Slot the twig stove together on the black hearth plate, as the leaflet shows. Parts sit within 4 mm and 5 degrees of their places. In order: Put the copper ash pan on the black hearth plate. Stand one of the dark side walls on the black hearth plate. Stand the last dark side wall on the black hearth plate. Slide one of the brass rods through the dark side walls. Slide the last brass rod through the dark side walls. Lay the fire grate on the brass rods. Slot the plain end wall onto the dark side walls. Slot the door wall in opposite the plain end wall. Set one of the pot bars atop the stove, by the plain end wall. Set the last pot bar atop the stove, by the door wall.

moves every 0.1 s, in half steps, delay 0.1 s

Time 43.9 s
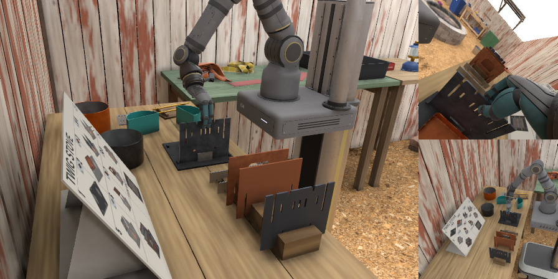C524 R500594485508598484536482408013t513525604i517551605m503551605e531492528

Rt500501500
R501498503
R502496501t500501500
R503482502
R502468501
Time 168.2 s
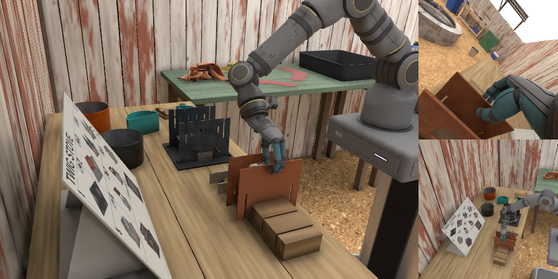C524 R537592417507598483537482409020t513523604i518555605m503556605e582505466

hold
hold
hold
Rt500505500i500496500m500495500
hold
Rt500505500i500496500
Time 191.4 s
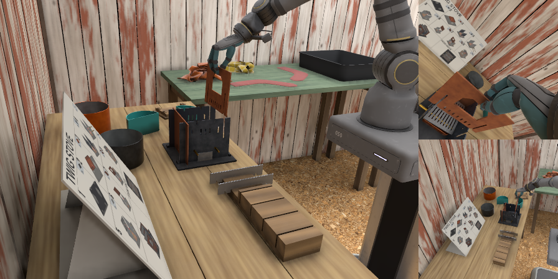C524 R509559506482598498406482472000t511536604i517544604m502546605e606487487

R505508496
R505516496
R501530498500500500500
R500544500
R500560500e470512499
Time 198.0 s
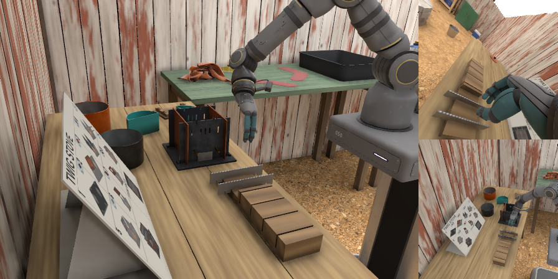C524 R528593454501599483510483402018t512524604i518554605m504555605e582502482

R494558415500442500500e443576455
R493562440500460500500
R495558465500476500500
R497540485
hold
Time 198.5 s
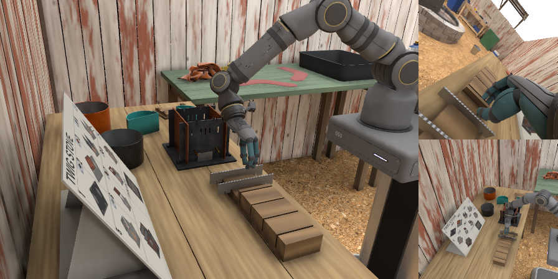C524 R527604442507598484537482409018t512524604i518554605m504555605e573515475

R500506500
hold
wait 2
R499516502
R499532502
R499544502
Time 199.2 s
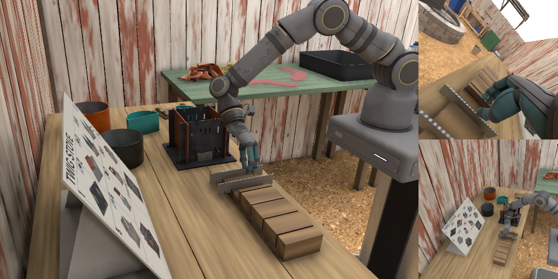C524 R527606442507598484537482409018t512524604i518554605m504555605e573516475

R499544502
R502538501
R502528501
R500518500
hold
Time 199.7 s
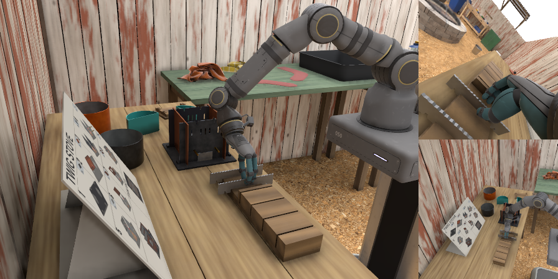C524 R527614442507598484537482409018t512524604i518554605m504555605e570521476

hold
hold
hold
Rt500505500i500495500m500494500
hold
Ri500495500m500494500
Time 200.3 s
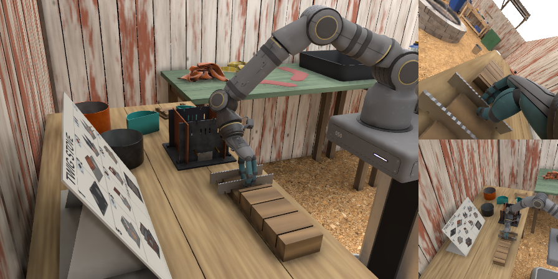C524 R527615442507598484537482409012t513527604i518551605m504551606e570521476

Rt500504500i500495500m500494500
Rt500504500i500495500m500494500
Rt500504500i500495500m500494500
Rt500504500i500494500
Rt500505498i499496498m500497498
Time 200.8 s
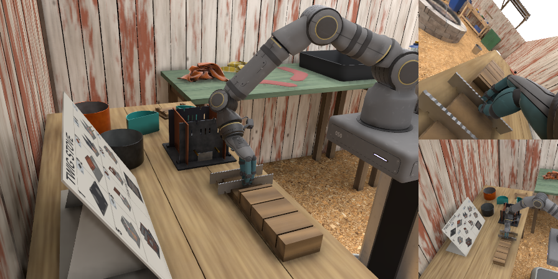C524 R527615442507598484537482409001t513531605i518545606m504544606e570521476

Rt502517493i498489495m500494496
Rt504528485i498483490m501490494
Rt505531482i499481489m501489493
Ri499480489m500488493
R502496501
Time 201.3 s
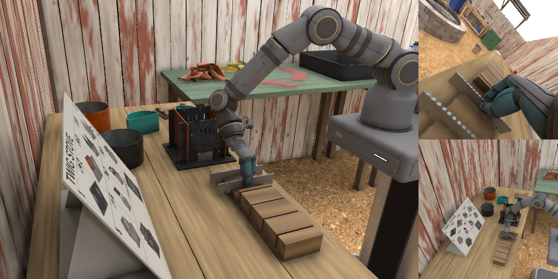C524 R527615442507598484537483409000t513534603i517543605m503543605e570522476

R502490501t504529483
R499480502
R499468502
R499456502
R500442500
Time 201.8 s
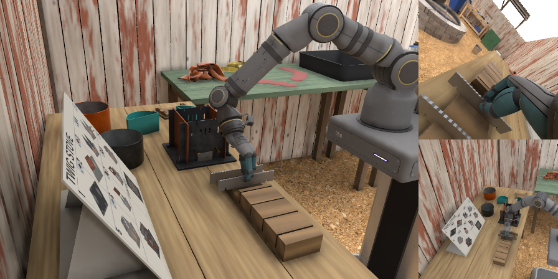C524 R527611442507598484537482409000t513534603i518543605m506544605e571519476

R500438500
R500446500
R500462500
hold
hold
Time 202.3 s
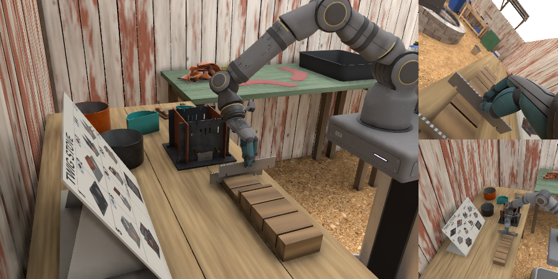C524 R527602442506598484537483409000t513534603i518543605m506544605e574513476

hold
hold
R499472502
R498442503500502500500
R493408512500508500500t504529484m499487493
R485392521500516500500e538448506
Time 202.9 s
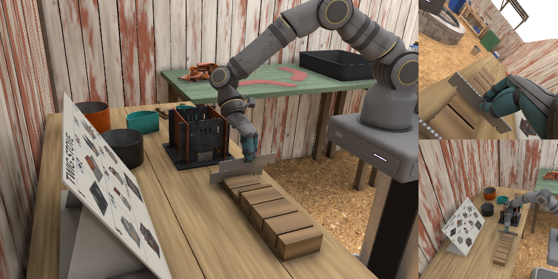C524 R527598442507598484537482409000t513534603i518543605m506544605e575511476

R476398537500528500500
R467418548500538500500
R462444557498546499500
R459462559498548499500
R458474561498550499500
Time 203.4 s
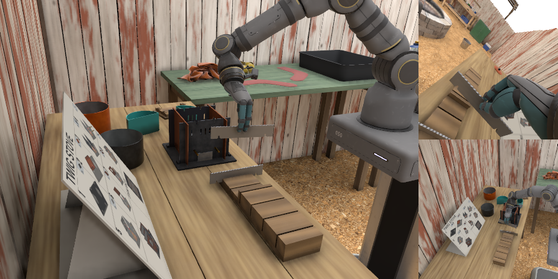C524 R521579451503598483515482403000t513534603i518543605m503543605e583502480

R459480559499548502500
R458486561500548500500
R459488559500548500500
R459490559499548502500
R459492559499550502500
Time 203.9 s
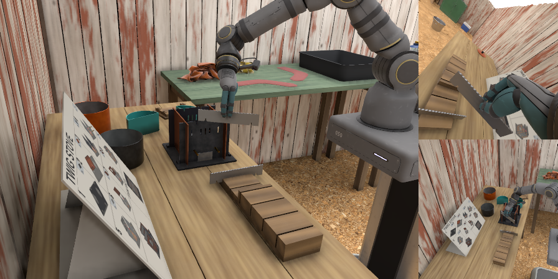C524 R512576463497598482481482404000t513534603i518543605m503543605e585500484

R460494560499550502500
R459494559500550500500
R459496559500548500500
R459496559500548500500
R459498559499548502500
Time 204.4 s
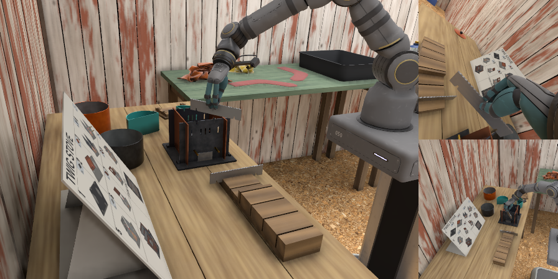C524 R504575475490598484449481416000t513534603i518543605m503543605e586499486

R459498559501548503500
R459500559501548503500
R459502559502550501500
R459504559500550500500
R458506556500548500500e490510494
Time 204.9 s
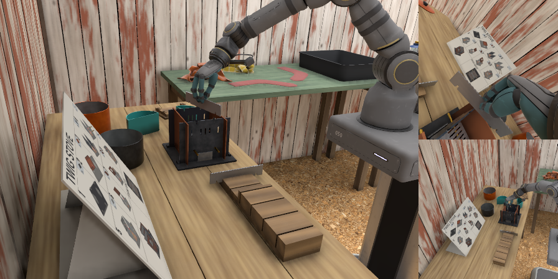C524 R495575487485598488424481438000t513534603i518543605m503543605e586499487

R462512554499546502500
R466518547501540503500t503529484m502489493
R474526536501530503500
R481530524502520501500
R490526513
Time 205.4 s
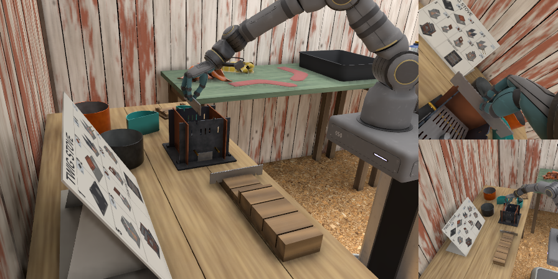C524 R488579497481598493410480462000t513534604i518543605m501542605e583502487

hold
hold
hold
hold
R501508498496488500500
R502516497494480499500
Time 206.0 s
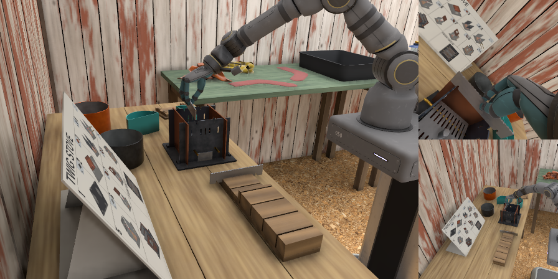C524 R487581498481598494409480464000t513534604i518543605m501542605e582503487

R502522497494480499500
R501522498t502529484
R501522498
R500522500
R500522500
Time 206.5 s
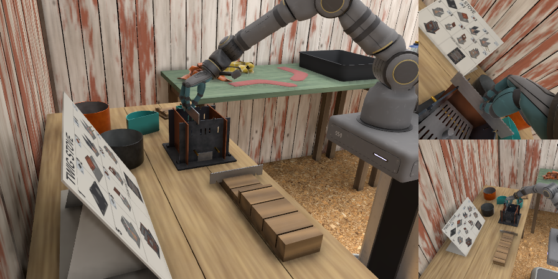C524 R487586497483598489412480456000t512534603i518543605m501542605e579506490

R500520500
hold
R500506500
hold
hold
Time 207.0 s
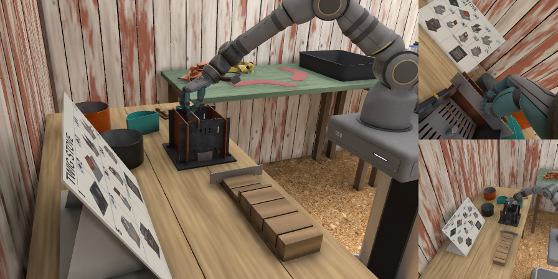C524 R487589497483598489412480456000t512534603i518543605m501542605e578507490

R500502500t500516493i499489495m502494496
Rt501500500i500499500m500499500
Rt500499500i500501500m500501500
Rt500499500i500502500m500502500
Rt500499499i500502499m500502499
Rt500498500i500502500m500503500
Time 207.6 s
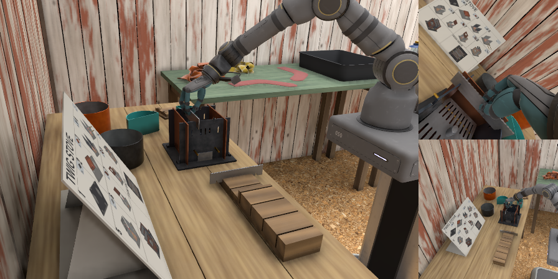C524 R488589497483598489412480456001t512531604i518545605m501544605e578507490

Rt500492500i500508500m500510500
hold
Rt500495501m502506500
hold
R500496500
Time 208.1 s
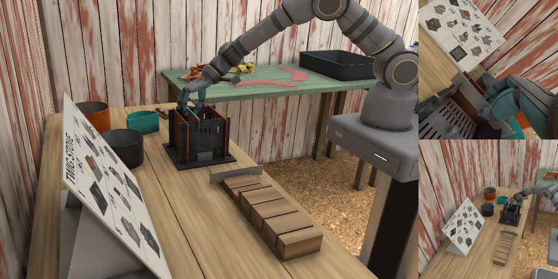C524 R488589497483598489412480456017t512524604i518553605m502554605e578507490

R500492500
R500480500
R500468500
R498456499
R500448500
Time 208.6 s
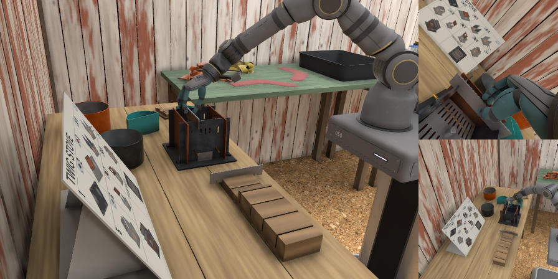C524 R488587497483598489412480456017t512524605i518554605m503554605e579506490

R500450500
R500458500
R500472500
hold
hold
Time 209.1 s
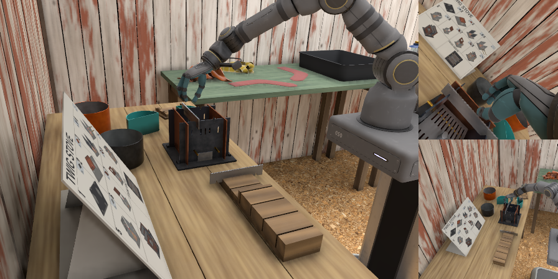C524 R488578497483598489412480456017t512524605i518554605m503554605e582503489

hold
hold
R509488489501488498500i500501500m501501500
R519480476501476498500
R533488459501458498500
R544504445500444500500
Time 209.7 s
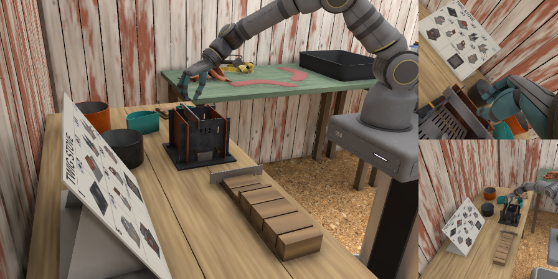C524 R489575495484598488416480450018t512524605i518555605m504555605e583502489

R552520435500434500500
R556530431500428500500
R556534431501428498500
R556538431501428498500e478522490
R557538429501428498500
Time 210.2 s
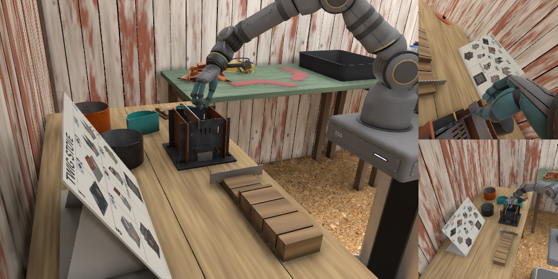C524 R499579483490598484443481420018t512524605i518555605m504555605e582503489

R557540429500428500500
R557542429500428500500
R557544429500428500500
R556548428502428501500
R556552428502428501500
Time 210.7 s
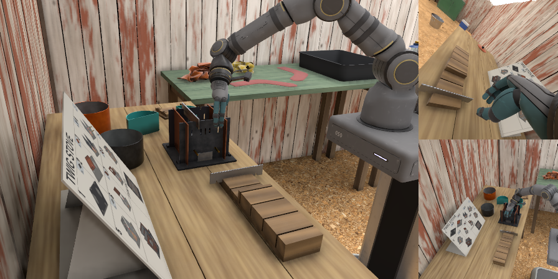C524 R512589467500598482495482402018t512524605i518555605m504555605e576509486

R553560433500434500500
R548568442500442500500
R533568459500460500500
R519562476500476500500
R508542491
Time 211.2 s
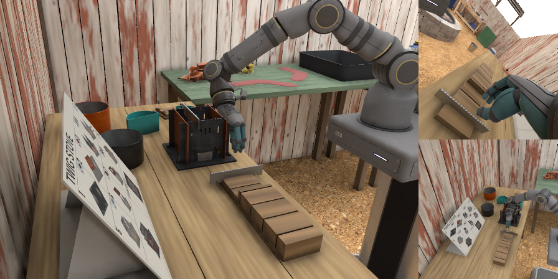C524 R522601455506598483535482408018t512524605i518555605m504555605e571517481

R502522497500496500500
hold
R500500500
hold
hold
R499514502
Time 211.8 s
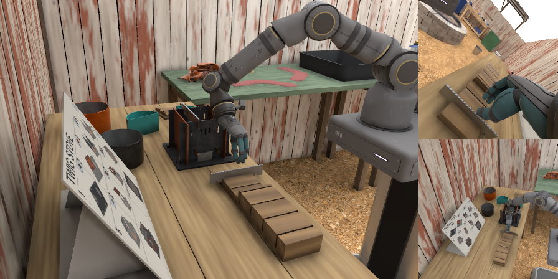C524 R522605455507598484537482409018t512524605i518555605m504555605e570519481

R498532503
R498544503
R499544502
R500538500
R500528500
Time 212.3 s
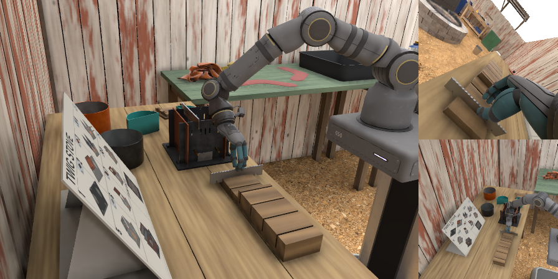C524 R522613455507598484537482409018t512524605i518555605m504555605e568524481

R500518500
hold
hold
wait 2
Rt500506500i500495500m500496500
hold
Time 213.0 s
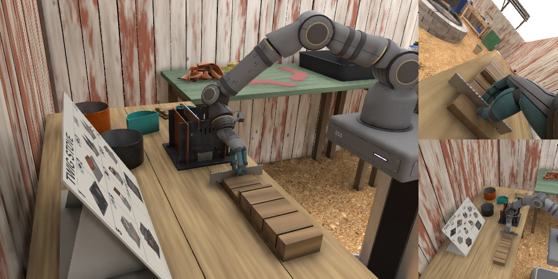C524 R522615455507598484537482409018t512524605i518555605m504555605e567525481

Rt500506500i500495500m500495500
Rt500506500i500495500m500495500
Rt500505500i500495500m500495500
Ri500495500m500495500
Rt500500499i500494500m500495500
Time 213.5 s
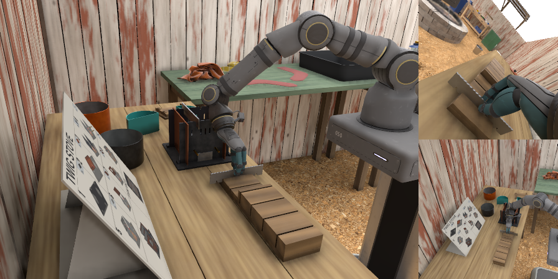C524 R522615455507598484537482409002t512532605i518547606m504547605e567525481

Rm500495500
Rt502515495i499492496m500497498
Rt503528488i499486492m500495496
Rt505537480i498481488m500492494
Rt505534481
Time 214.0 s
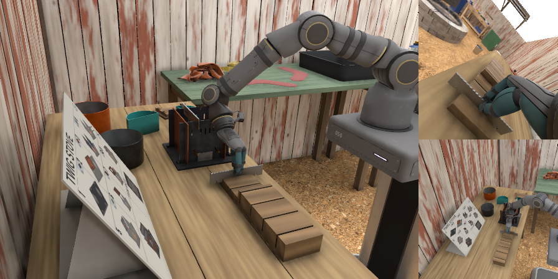C524 R522615455507598484537482409000t512534604i515544605m504545605e567525481

Rt506532481i501479488m501490494
hold
R501494498
R501490498
R501480498500500500500e505488491
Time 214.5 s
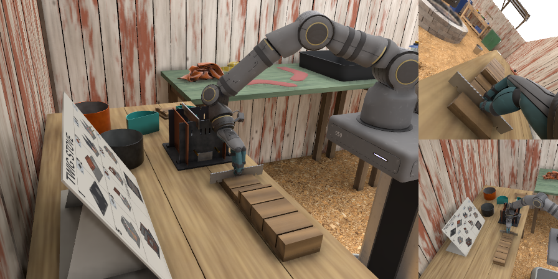C524 R522615455507598484537483409000t513536604i518545605m506545605e568525481

R501470498
R500454500
R500440500t504531482m498489494
R501438503
R502446501
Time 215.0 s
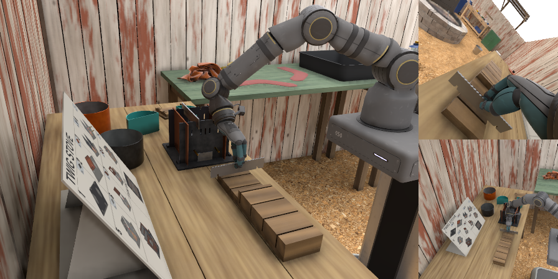C524 R522607455507598484537483409000t513536604i518545605m505546605e570520480

R500462500
R500478500
hold
hold
hold
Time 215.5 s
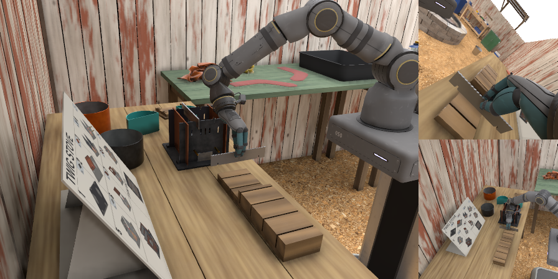C524 R522601455507598484537483409000t513536604i518545605m503546605e571517480

R500472500
R499444502500502500500
R500408512500510500500
R500392523500518500500
R500398539500530500500t504530482i498478487m501488493
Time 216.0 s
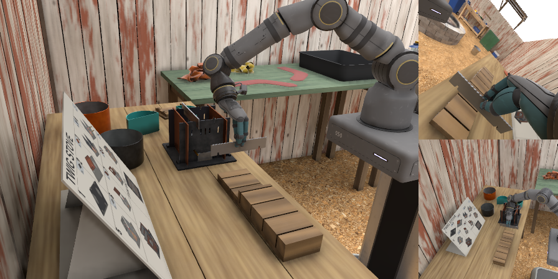C524 R522590456506599484533483407000t513536604i518545605m503546605e576510481

R500418551500538500500
R499444557498546499500
R496462558497548501500
R492474558497548501500
R490480557500548500500
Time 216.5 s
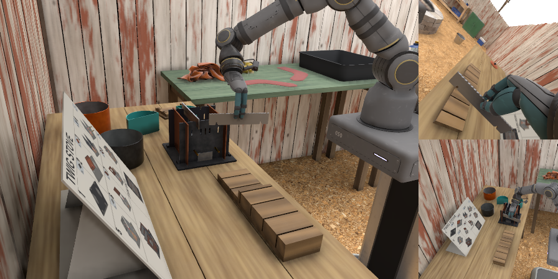C524 R521578467500598482504482402000t512536604i518545605m502545605e584500486

R488486556500548500500e528478507
R488488556500548500500e525480505
R487490555499548502500
R482492554499548502500
R480494553499548502500
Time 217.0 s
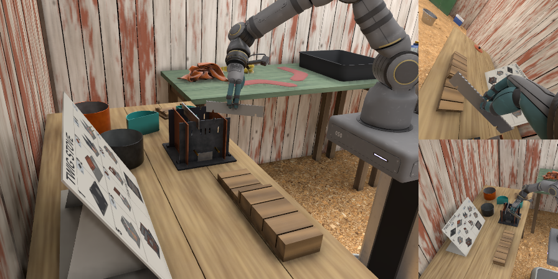C524 R519575477494598482474481405000t512536604i518545605m502545605e589497487

R477494551500548500500
R476496549500548500500
R475496548500550500500t504530483
R473498547499550502500
R470500547499550502500
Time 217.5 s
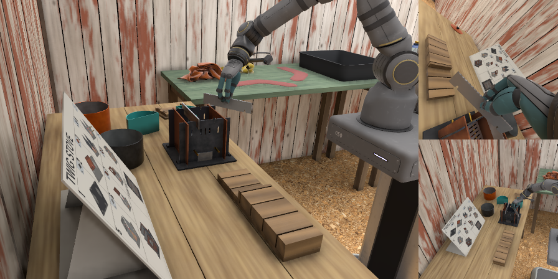C524 R514575488488598485441481422000t512536604i518545605m502545605e593494489

R468500546501548503500
R467502545502548501500
R463504543502548501500
R461508542500548500500
R462512538499546502500
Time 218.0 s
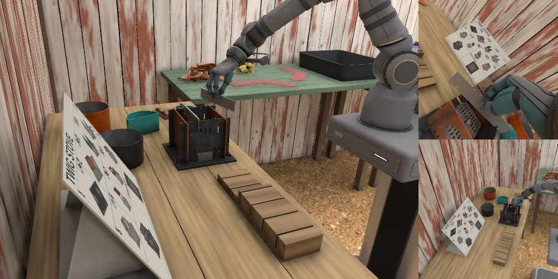C524 R506575498483598490418480446000t512536604i518544605m502545605e593494489

R464518534499540502500
R473526526501530503500
R481532517502520501500
R490526508
R496514502
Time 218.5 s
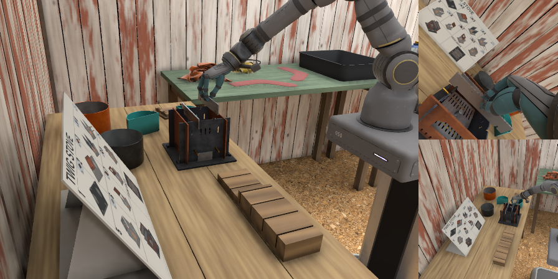C524 R501581503481598494409480464000t512535604i518544605m502545605e590496489

hold
hold
hold
R499506497499502497500t503530483m502487492
R499514497
R499520497500502496500
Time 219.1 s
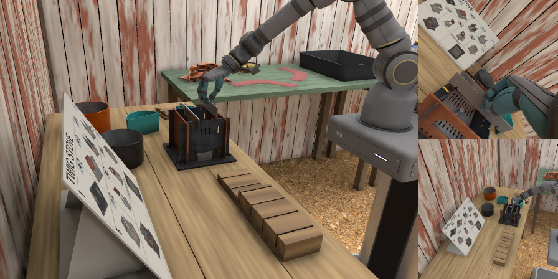C524 R501582503481598494408481465000t512535604i518544605m503545605e590496489

R499522497499500497500
R500524500
R500524500
R500522500
R498518499
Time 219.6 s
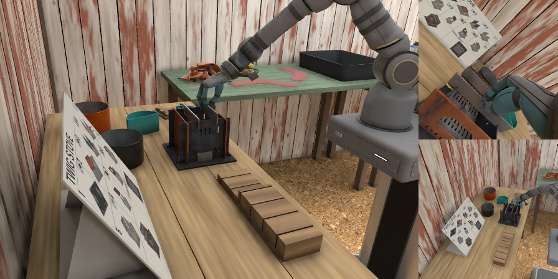C524 R501587503483598494408482465000t512535604i518544605m503545604e587498489

R500514500
hold
R500502500
hold
hold
Rt501516493i499488495m501494497
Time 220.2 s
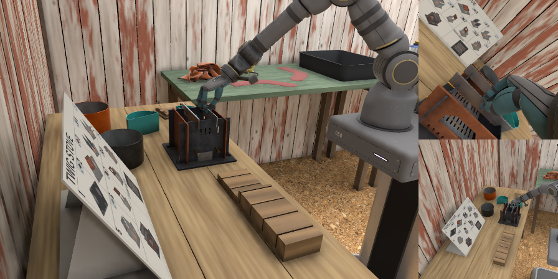C524 R501589503483598494408482465000t512535604i518544605m503545604e586499490

Rt501500500i500499500m500499500
Rt500499500i500501500m500501500
Rt500499500i499502500m499502500
Rt500499499i500502499m500502499
Rt500498500i500503500m500503500
